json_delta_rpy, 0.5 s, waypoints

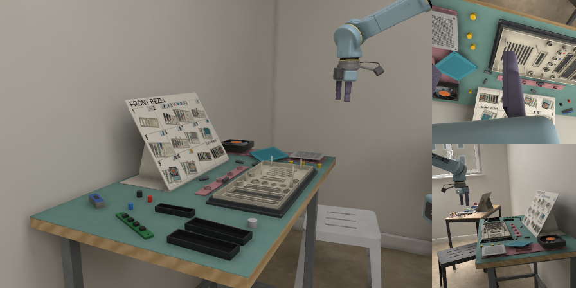R 384 -253 262, 0 0 -100, 0 100 0, 72. Base. Camera 806 896 352, 0 -98 -21, -100 0 0

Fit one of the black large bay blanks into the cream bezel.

{"arm": {"position": {"x": 0.0, "y": 0.0, "z": -46.0}}, "base": {"forward": -0.6, "left": 0.4, "turn_left": 0.0}}
